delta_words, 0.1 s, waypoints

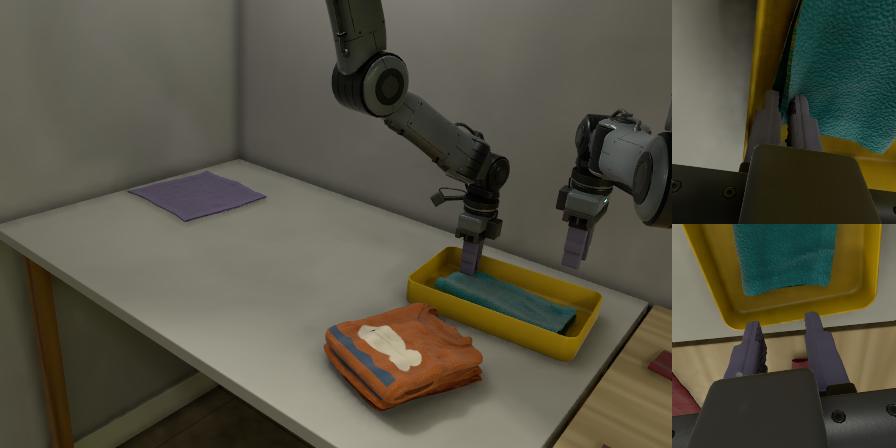R 437 456 959, 0 100 0, 57 0 82, 34. L 312 585 1150, -3 100 -4, -57 -5 -82, 11. Base. Camera 612, 2 40 92, 100 -6 0

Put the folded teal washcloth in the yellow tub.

R right 0 L left 1 up 1 tipaway 0 B500500500
